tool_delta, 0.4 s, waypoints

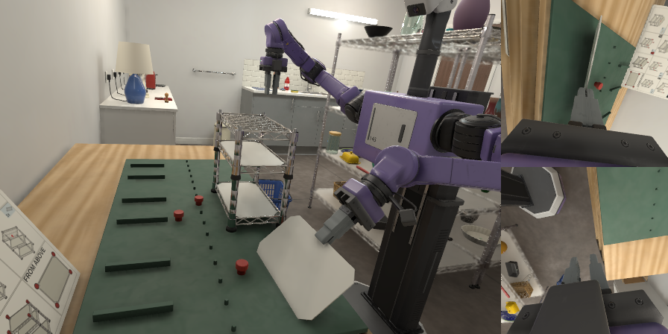R 87 84 1192, 2 100 1, -96 2 -28, 21. L 179 309 527, -67 70 -24, -66 -71 -24, 1. Base. Camera 407, 3 32 95, 100 -10 0

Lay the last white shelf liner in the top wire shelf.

R500500500 L499554453501500500499 B500500500
